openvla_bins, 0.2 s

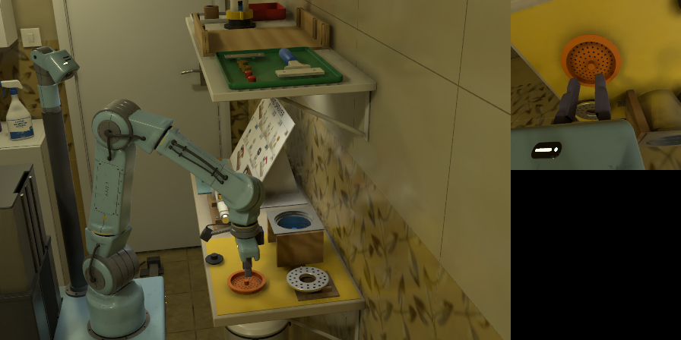R -22 229 1470, 3 92 39, -17 -38 91, 24. Camera 839, -3 -92 -39

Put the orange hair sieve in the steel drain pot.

128 136 132 128 128 128 86
